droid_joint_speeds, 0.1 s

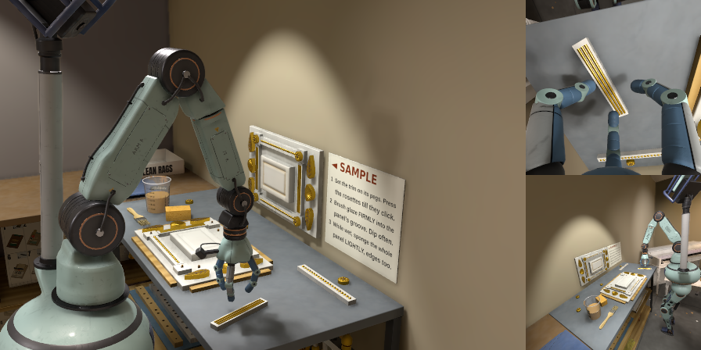R joints -2 23 134 0 19 -49, 341 15 72, -1 0 -100, 63 78 0, 57, tips 0 -37 147, 32 18 147, -32 19 147. Torso joints 316. Base. Camera -225 -1157 755, 46 84 -27, 88 -48 1

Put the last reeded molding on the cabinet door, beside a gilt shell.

[0.21, 0.06, -0.01, 0.04, -0.04, -0.12, 0.60, 0.000, 0.000, 0.000, 0.000, 0.000, 0.000, 0.000, 0.000, 0.000, 0.000, 0.000, 0.000, 0.00]
